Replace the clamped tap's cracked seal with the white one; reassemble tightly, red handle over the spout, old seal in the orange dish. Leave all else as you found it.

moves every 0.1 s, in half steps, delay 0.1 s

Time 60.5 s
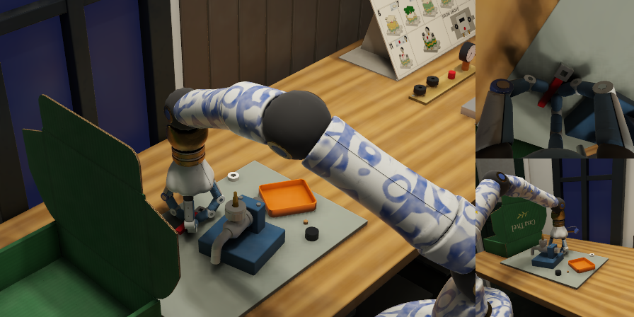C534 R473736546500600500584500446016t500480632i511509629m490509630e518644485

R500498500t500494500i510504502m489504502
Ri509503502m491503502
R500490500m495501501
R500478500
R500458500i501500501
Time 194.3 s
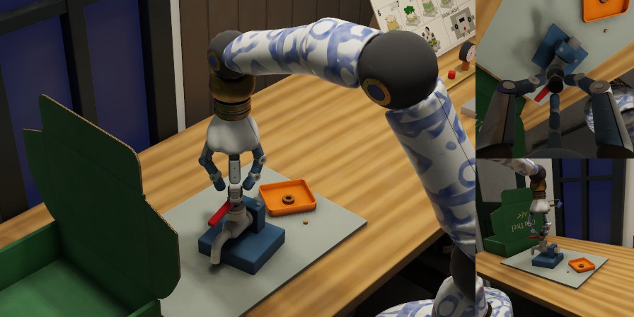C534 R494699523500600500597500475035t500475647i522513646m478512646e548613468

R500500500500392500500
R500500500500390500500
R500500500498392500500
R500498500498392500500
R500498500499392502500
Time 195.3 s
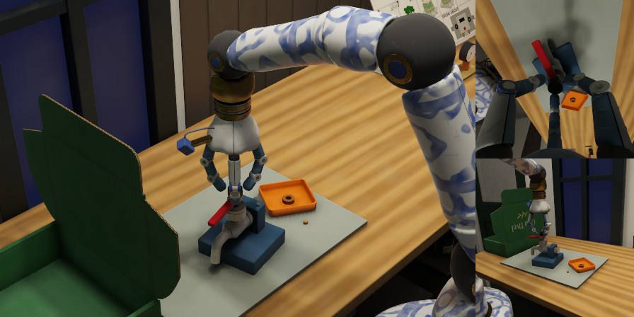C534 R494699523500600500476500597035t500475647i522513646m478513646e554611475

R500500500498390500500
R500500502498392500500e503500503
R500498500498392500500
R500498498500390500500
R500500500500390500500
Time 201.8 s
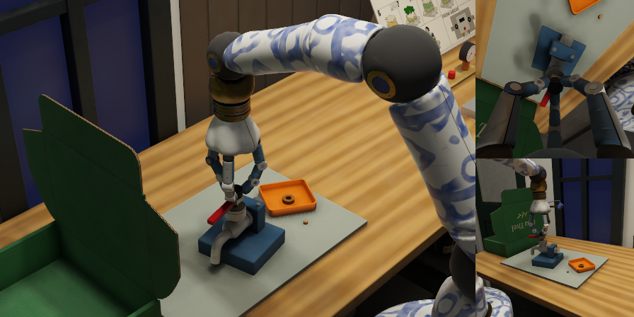C534 R494700524500600499573500432019t500483646i516509646m485508645e546613466

R500496498500508500500t500499500i499500500m500499500
Ri501500500m499500500
Rt500499500i501500500m498500500
Rt500499499i501500499m498501499
Rt500498499i501501499
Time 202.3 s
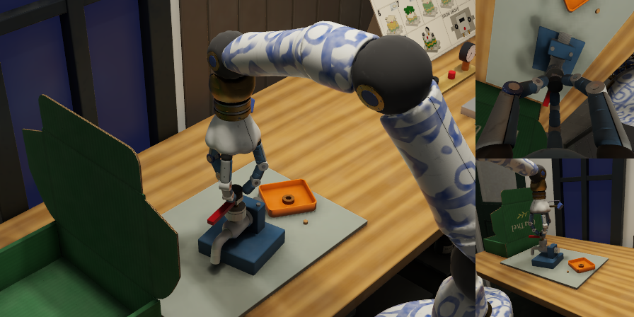C534 R494699523500600499571500429025t500480647i519510647m483509646e545614465

Rt500494499i504503499m496503500
R500500502500498500500t500495500m496503501
R500500502500466500500i502502500
R502500500500424500500m498501501
R502498500500398500500
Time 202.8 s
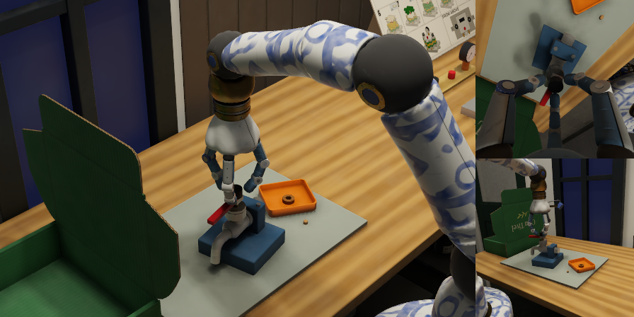C534 R494699523500600500588500452034t500474646i522513646m479512646e546613466

R500500500500392500500
R500500500499392502500
R500500500499392502500
R500498502498390500500
R500498500498390500500
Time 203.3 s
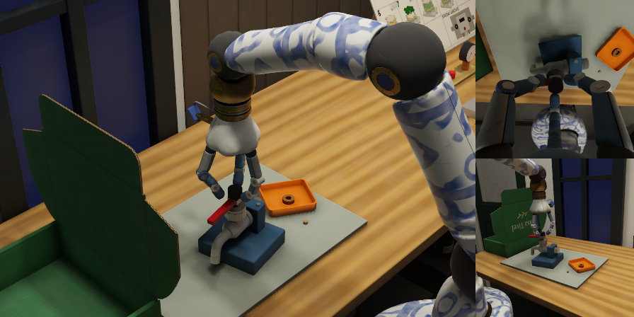C534 R494699523500600500586500551035t500474646i522513646m479512647e550612470

R500500500500392500500
R502500500500392502500
R500500500498390500500
R500498502498390500500
R500500500498392500500
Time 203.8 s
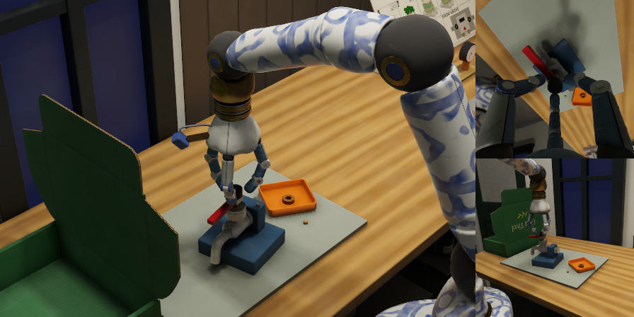C534 R494699524500600500500500600035t500474646i522513646m479512647e553611474

R500500500498392500500
R500500500498392500500
R500500500498392500500
R500500500500390500500
R500498500500390500500
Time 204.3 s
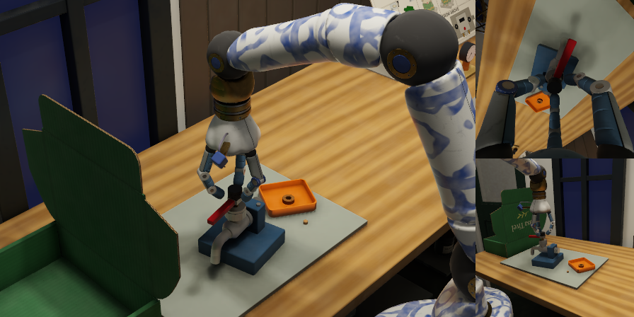C534 R494699523500600500414500551035t500474646i522513646m479512647e555611477

R500498500498392500500
R500500500498392500500e503500503
R500500500498392500500
R500500500498390500500
R500500502498390500500
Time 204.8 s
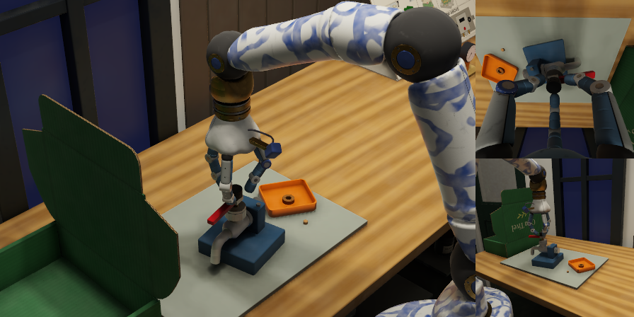C534 R494699523500600499412500452035t500474646i522513646m478512647e556611479

R500498500499392502500
R500498498500392502500
R502500500500392500500
R500500500498392500500
R500500500498390500500
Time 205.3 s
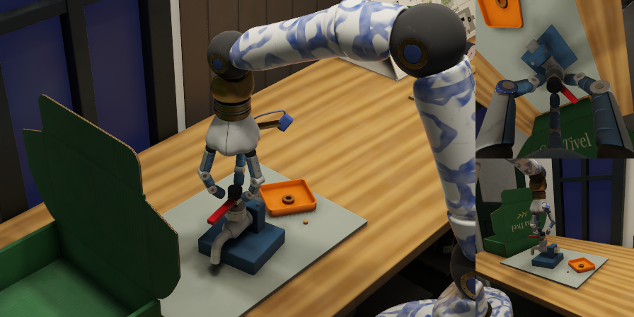C534 R494699523500600499497499400035t500474646i522513646m478512647e558610481

R500500500500390500500
R500500500500392500500t500501500m501500500
R500498500498414500500t500505500i496498500m504498500
R500498500498442500500
R500502502500458500500t500505500i496498500m504497500e511502514
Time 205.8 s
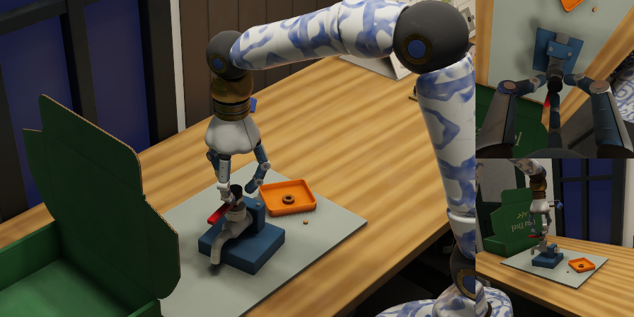C534 R494699523501600499574499432028t500478646i520512646m481511647e560611484

R502504500500462500500t500505500i496498500m504497500e526506541
R502502500500464500500t500505500i496498500m504497500e540512567
R500498502498466500500t500499500i496497500m505498500e542520574
R500496500499478502500t500504499i497498499m505498498e528516549
R500498500500492502500t500512494i487492492m515492491
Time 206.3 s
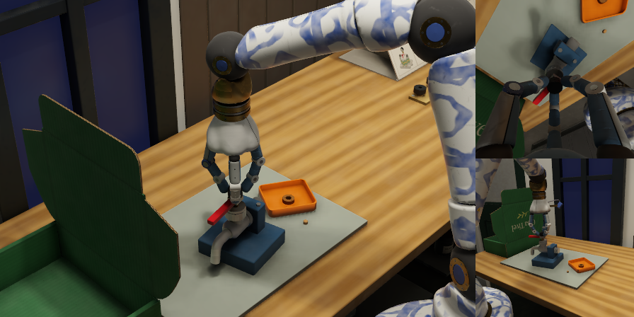C534 R494699523500600500591500458023t500480647i516510647m483509648e568614498

Rt500520490i479487486m525487484
Rt500522488i476485483m528485481
R500498500500506500500
R500498500500542500500
R500498500500584500500t500520489
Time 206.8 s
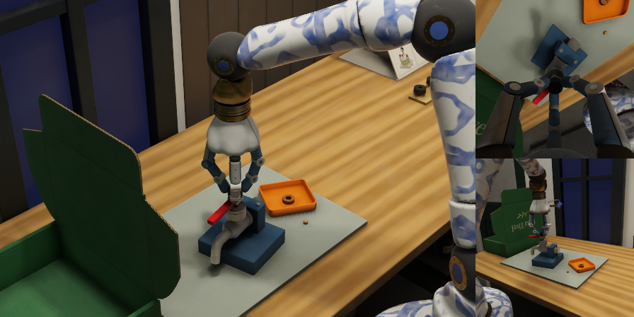C534 R494700523500600500585500447019t500483646i516509646m485508647e568614497

R500496500500604500500
R500496500502608500500
R500498500502610500500
R500498500502610500500
R502496500502610500500
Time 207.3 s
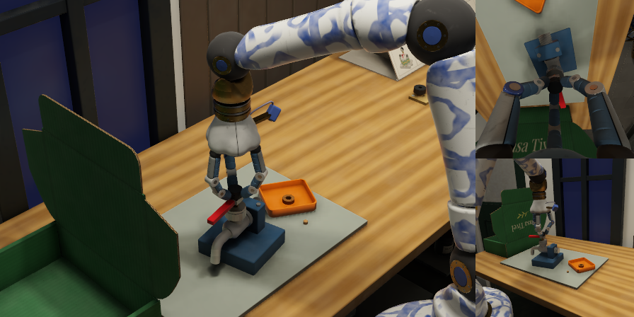C534 R494700524500600500499500400019t500483646i516509646m485508646e565612492

R502496500500610500500
R500498498500610500500
R500498498502608500500
R500496498502608500500
R500496498500610500500
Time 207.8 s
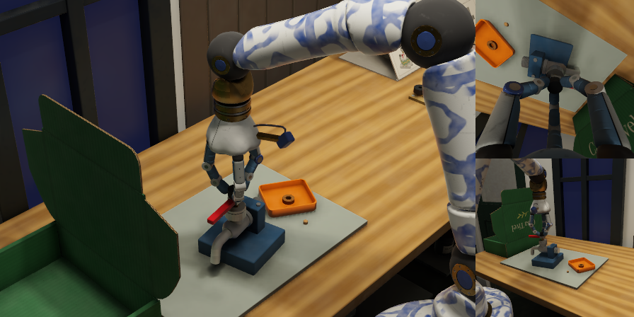C534 R494700524500600500413500451019t500483646i516509646m485507646e562611488

R500496498500610500500
R500498498502610500500
R500498498502610500500
R500496498500608500500
R498496499500608500500
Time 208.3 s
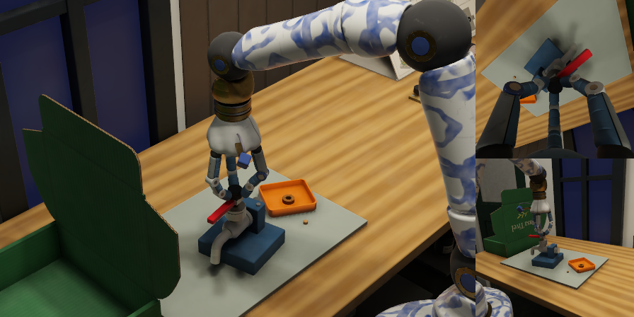C534 R494700524500600500413500550019t500483646i516509646m485507646e560611484

R498496499502610500500
R498496499502610500500
R498496499502610500500
R498496499502610500500
R498496499502608500500
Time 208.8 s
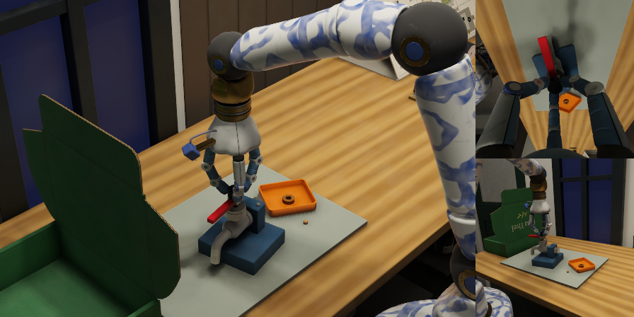C534 R494700523501600500500500600019t500483646i516509646m485507647e558611482

R498496500502608501500
R498496500502610501500
R498496500500610500500
R498498500500610500500e498500499
R500496500502608500500m527487481
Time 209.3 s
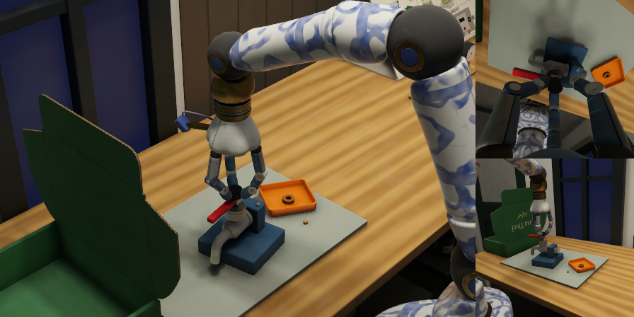C534 R494700523500600499586500550019t500483646i516509646m485508646e557611480

R500496500502608500500
R500496500502596500500
R500496500502580500500
R500496500500562500500i474487483m526486482
R500496500500548500500
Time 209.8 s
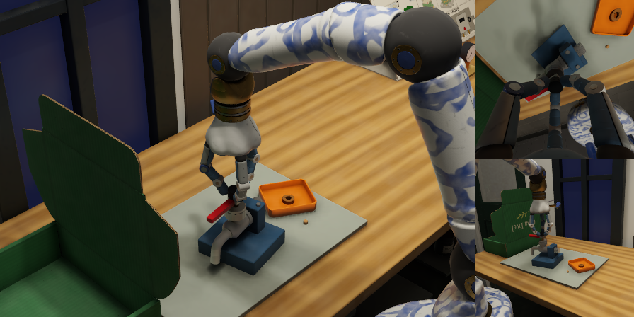C534 R494700523500600500596500471019t500483646i517508646m486509646e556611478

R500496502500540500500
R500496502500532500500
R502496500500520500500
Ri473489483m524484482
hold
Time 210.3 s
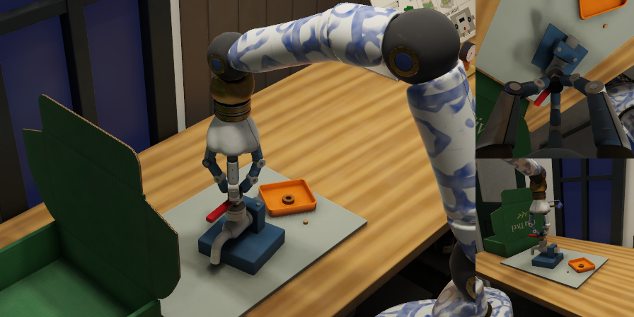C534 R494700523500600500586500448019t500483646i518508646m487509646e555611477

hold
R502498500500516498500e472506468
R502498500500532498500i472489483m523484483e449512440
R502498500500536500500e443518433
R502496500500534500500e447524439
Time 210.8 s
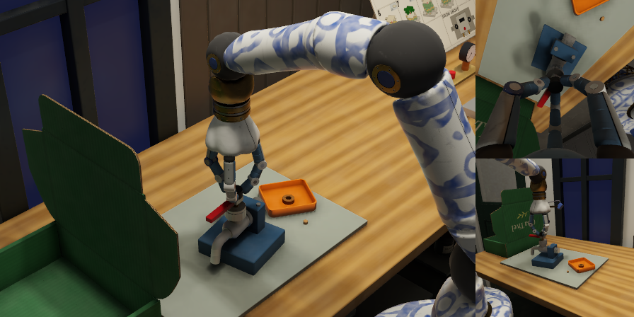C534 R494700524500600499575499434019t500483646i517508646m486509646e547613467

R500494500502522500500i471491483m523483482
hold
R502496500e496502493
Rm522481482
hold
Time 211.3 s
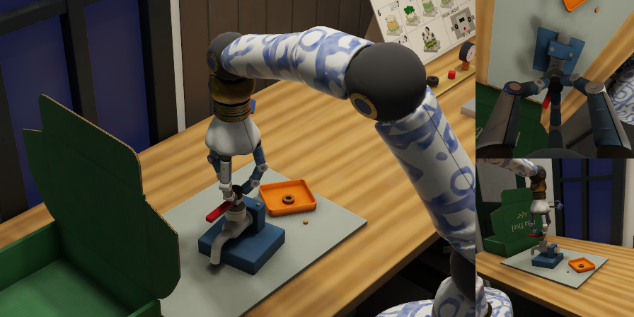C534 R494700524500600500569500427019t500483646i518508646m487510646e542615462

Rt500515493i477494488m518486488
Rt500505498i492498497m506495497
R502496500500502500500t500499500i501500500m500501500
Ri501501500m499501500
R502498500500502500500t500499499i501501499m499501499
R500498500t500499499i501502499m498501499
Rt500495500i504503500m494503500
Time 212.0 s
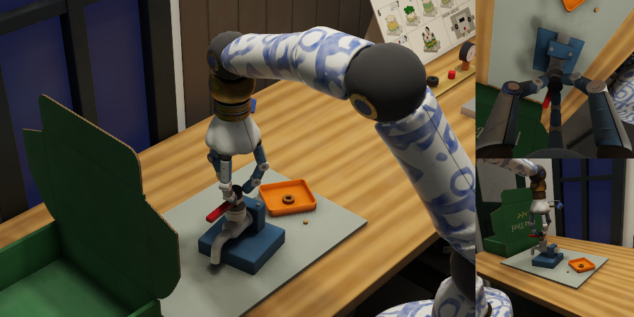C534 R494700523500600500568500427024t500480646i520508646m485511646e543615462

Rt500488500i508507500m489505500
Ri508506501m489505501
Rt500493500m492503500
Rt500497500i502502500
Ri501502500e485508487
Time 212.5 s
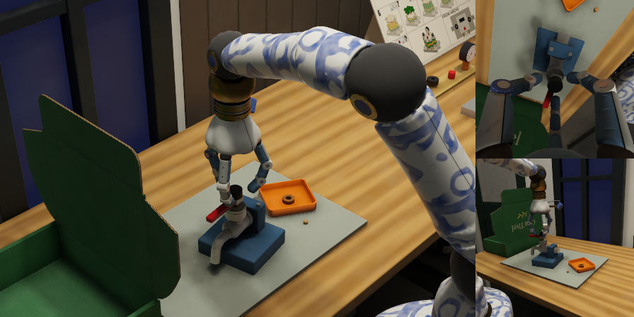C534 R494699523500600500568500427048t500468646i528515647m473516647e542615462

Rm499500500e464522469
R500500498e454532459
Re449540458
Re446548461
Re442556464
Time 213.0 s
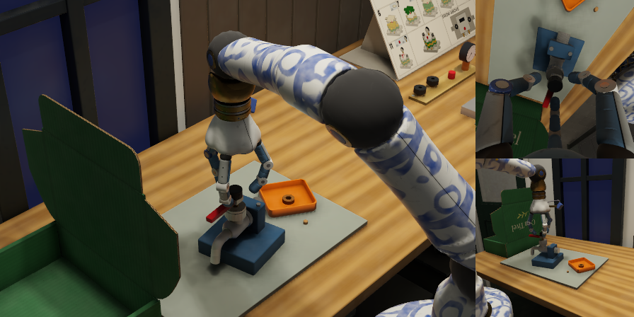C534 R494699523500600500568500427050t500467646i529517646m472516646e530624452

Re442564470
R500500500e443570476
Re443576483
R498492500t500494500i505503500m495503500e457560492
R500480500t500489500i509505500m490506500e484524500
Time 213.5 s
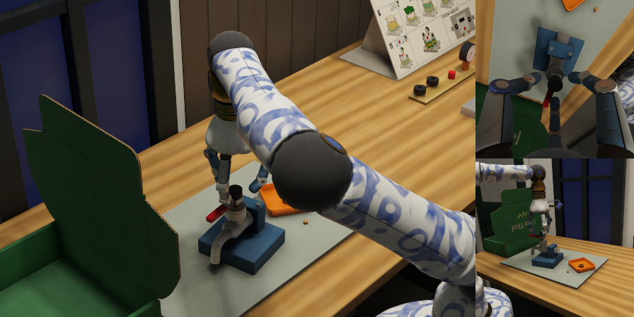C534 R494699523501600500568500427050t500467646i529517646m472517646e516642446

R504460499500498502500t500485500i513508500m486508500e504492501
R505438497501496506500t500483500i515509500m484509500e518474498
R512434491507490511500t500483500i516509500m484509500
R523450484515480519500t500482500i516509500m484509500
R530468479522472524500t500482500i516509500m484509500
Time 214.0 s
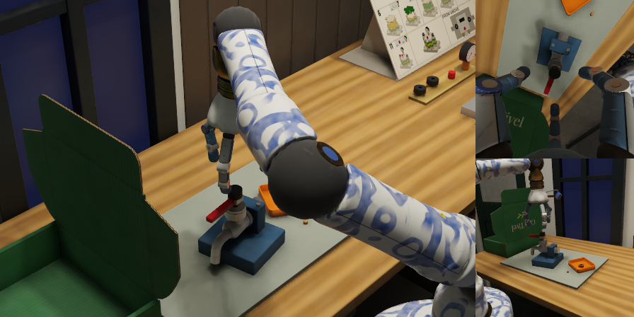C534 R496686522494600504572508431098t500443647i549528647m451529647e522636441

R532478478524470525500t500485501i516509500m484509500
R532480478526472525500t500484500i515508500m486508500
R532480478528472522500t500491500
R530482479529472520500t500494499
R530482479529474520500i500501500e547504438
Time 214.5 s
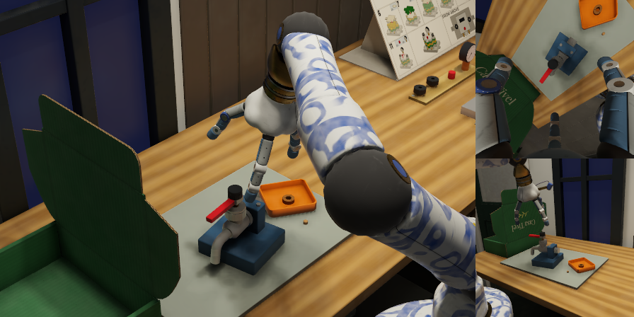C534 R503679517467592522582540459142t500419647i571541647m429541647e538630421

R530482479531476519500t500499500
R530482479533476519500
R528482479535476517500t500501500
R528482479534478515500
R525486482529482512500
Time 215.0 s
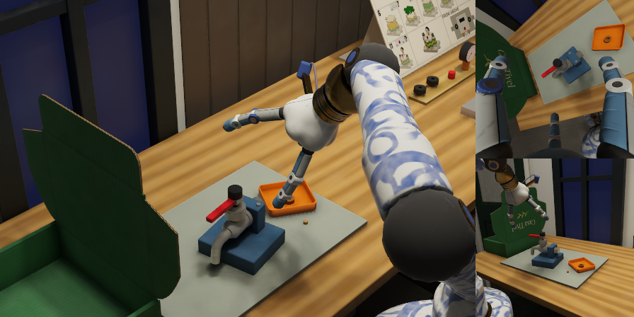C534 R511674511444574538578562495142t500418647i571541647m429541647e551634405

R516490490520488508500e512520473
R509494494512494506500e496518484
hold
R500500500502500500500
hold
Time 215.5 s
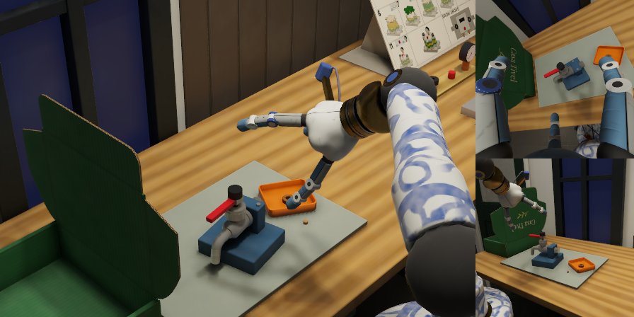C534 R514671509437564543574567510142t500418646i571541647m429541647e552637401

hold
hold
hold
hold
hold
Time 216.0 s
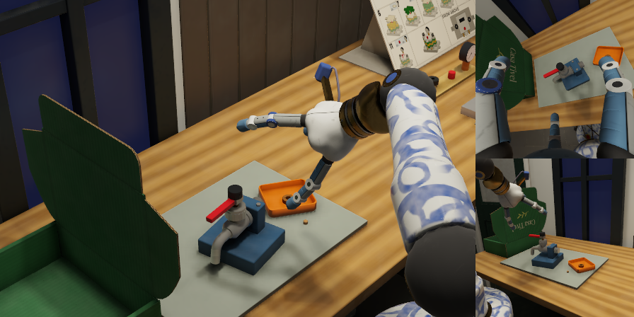C534 R514671509437564543574566510142t500418646i571541647m429541647e552637401

hold
hold
hold
hold
hold
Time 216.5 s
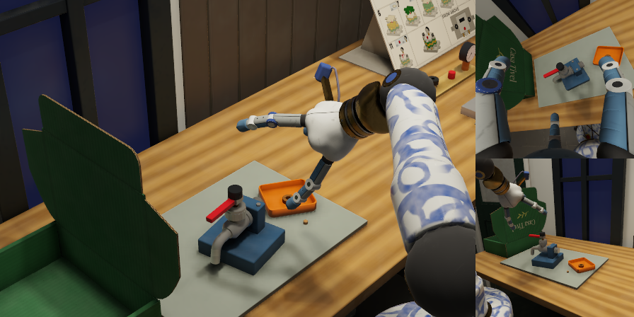C534 R514671509437564543574566510142t500418646i571541647m429541647e552637401

done
